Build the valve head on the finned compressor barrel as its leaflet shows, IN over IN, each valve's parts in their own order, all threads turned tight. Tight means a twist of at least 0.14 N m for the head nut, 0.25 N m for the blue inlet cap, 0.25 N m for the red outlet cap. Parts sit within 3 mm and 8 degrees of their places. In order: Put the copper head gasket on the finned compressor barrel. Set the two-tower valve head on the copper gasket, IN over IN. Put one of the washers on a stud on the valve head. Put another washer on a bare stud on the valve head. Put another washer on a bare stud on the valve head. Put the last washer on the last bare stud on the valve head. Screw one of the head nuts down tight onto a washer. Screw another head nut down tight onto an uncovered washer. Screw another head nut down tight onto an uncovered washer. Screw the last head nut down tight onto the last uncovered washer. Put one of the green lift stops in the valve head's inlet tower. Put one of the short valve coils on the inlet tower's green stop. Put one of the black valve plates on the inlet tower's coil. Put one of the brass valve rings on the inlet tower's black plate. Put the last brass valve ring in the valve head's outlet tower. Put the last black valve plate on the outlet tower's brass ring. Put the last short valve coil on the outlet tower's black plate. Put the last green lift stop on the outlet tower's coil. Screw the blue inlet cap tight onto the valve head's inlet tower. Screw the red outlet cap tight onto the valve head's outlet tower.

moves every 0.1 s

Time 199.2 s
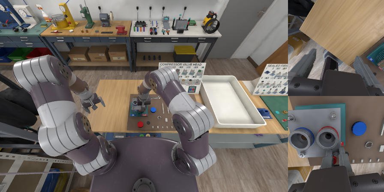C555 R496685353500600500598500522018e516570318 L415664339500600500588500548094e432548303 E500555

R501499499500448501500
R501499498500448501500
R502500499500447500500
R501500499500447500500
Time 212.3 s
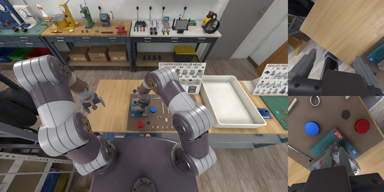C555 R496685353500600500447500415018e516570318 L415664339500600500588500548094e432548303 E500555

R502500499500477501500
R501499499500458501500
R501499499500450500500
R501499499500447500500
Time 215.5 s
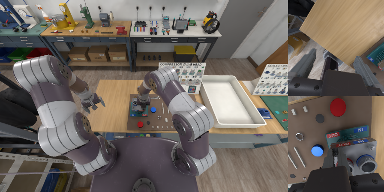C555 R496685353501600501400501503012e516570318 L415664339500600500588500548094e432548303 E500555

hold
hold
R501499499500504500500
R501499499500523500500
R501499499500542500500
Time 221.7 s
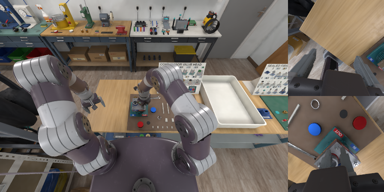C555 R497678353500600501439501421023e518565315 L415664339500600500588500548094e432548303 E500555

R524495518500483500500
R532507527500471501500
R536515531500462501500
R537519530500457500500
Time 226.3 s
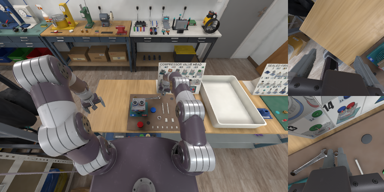C555 R540700396500600501596500471012e543601340 L415664338500600500588500548094e432548303 E500555

R455476483499498500500
R457480484499485500500
R461482485499469500500
R467484487499459501500
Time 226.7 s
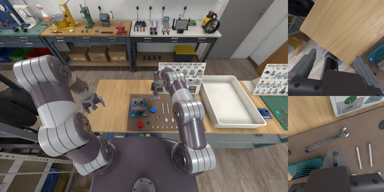C555 R522691390501600501600499495012e532590336 L415664339500600500588500548094e432548303 E500555

R472487488499454501500
R475489490500452501500
R477489491500452500500
R478489491500452500500
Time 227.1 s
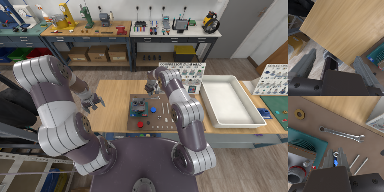C555 R510686386500600501578499563012e525585333 L415664339500600500588500548094e432548303 E500555

R479490491500452501500
R480490492500453501500
R480490492500452500500
R480490492500451500500
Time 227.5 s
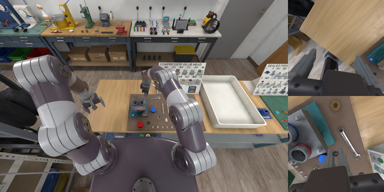C555 R501682383500600500516500599012e520582330 L415664339500600500588500548094e432548303 E500555

R479490492500451500500
R479490491500452501500
R479490491500452501500
R477490491500452500500
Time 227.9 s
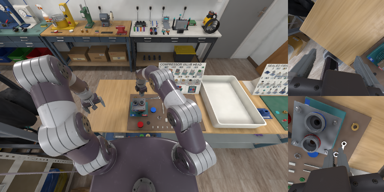C555 R491678379500600500444500583012e515580328 L415664339500600500588500548094e432548303 E500555

R475490490500453500500
R473493490499454501500
R474498490499459501500
R481506492500472501500
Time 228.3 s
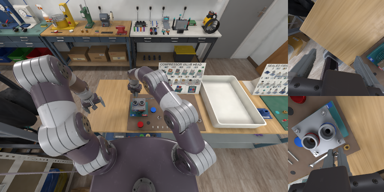C555 R479676375500600499404500528012e509581325 L415664339500600500588500548094e432548303 E500555

R489511494500486501500
R496508497500494501500
hold
R501499499
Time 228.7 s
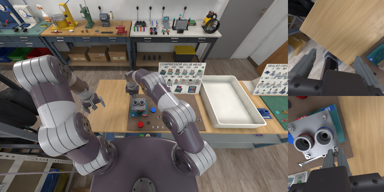C555 R476679374500600499401500515012e507583325 L415664339500600500588500548094e432548303 E500555

hold
hold
R502500498501500499500
R503501497
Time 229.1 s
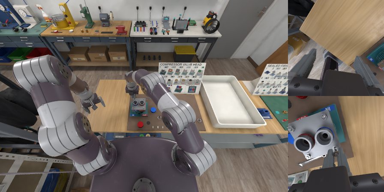C555 R476679374500600500401500515012e507583325 L415664339500600500588500548094e432548303 E500555

R502503497
R502505498
R501506499
R501505500
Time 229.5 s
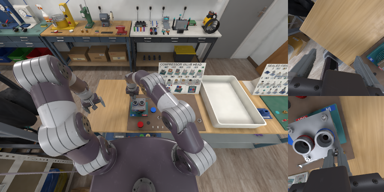C555 R476682374501600500401501515012e507584325 L415664339500600500588500548094e432548303 E500555

R501503499
R501502499
R501503499
R501503499
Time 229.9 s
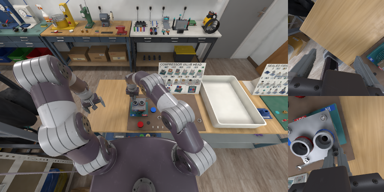C555 R476684374500600500401500515012e507586326 L415664339500600500588500548094e432548303 E500555

hold
hold
R501500499500522500500
R500499499501543500500
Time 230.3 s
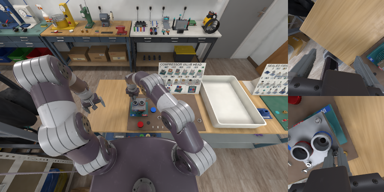C555 R476684374500600500407500537012e506586326 L415664339500600500588500548094e432548303 E500555

R500499499501549500500
R500499499500550500500
R501499499500550500500
R501499499500550499500
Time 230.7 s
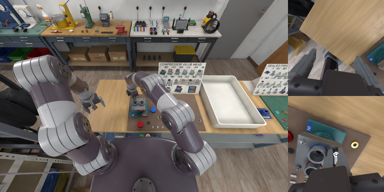C555 R476684374500600500451500587012e506586325 L415664339500600500588500548094e432548303 E500555

R501499499499551499500
R501499499500550500500
R501499499500551500500
R501499499500551500500
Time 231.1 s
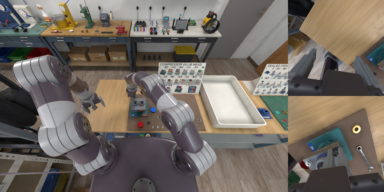C555 R476684374500600499536500593012e506586326 L415664339500600500588500548094e432548303 E500555

R501499499500550500500
R501499499500550500500
R501499499500550500500
R501499498500550500500
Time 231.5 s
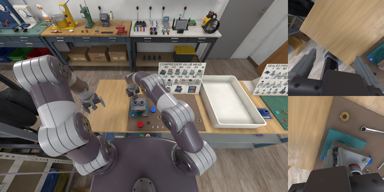C555 R476684374500600499591501542012e506586326 L415664339500600500588500548094e432548303 E500555

R501499498500550500500
R501499498500551499500
R501499498500550499500
R501499498500550500500
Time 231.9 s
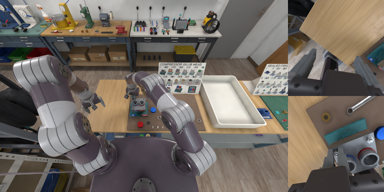C555 R476684374500600500594500467012e506586326 L415664339500600500588500548094e432548303 E500555

R501499498500551500500
R501499498500551500500
R500499498500550500500
R500499498500551500500
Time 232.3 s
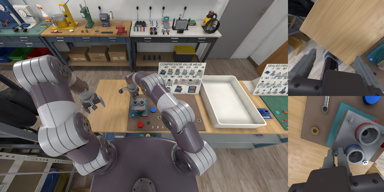C555 R476684374500600500543500410012e506586325 L415664339500600500588500548094e432548303 E500555

R500499498500550500500
R500499498500550500500
R500499498500551500500
R500499498500547500500
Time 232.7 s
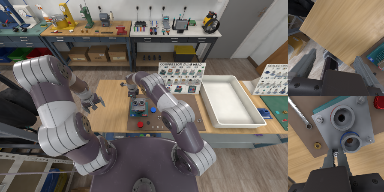C555 R476684373500600500468500405012e506586325 L415664339500600500588500548094e432548303 E500555

R500499499500528500500
R500499499500509500500
hold
hold
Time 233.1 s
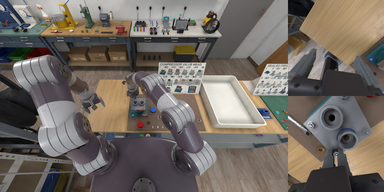C555 R476684374500600500452500412012e506586326 L415664339500600500588500548094e432548303 E500555

R500499499500500500510
R500499499500500500506
R500499499
hold
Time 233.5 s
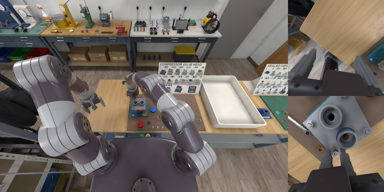C555 R476684374500600500452500412022e506586326 L415664339500600500588500548094e432548303 E500555

hold
hold
hold
hold
R501499499500488500500
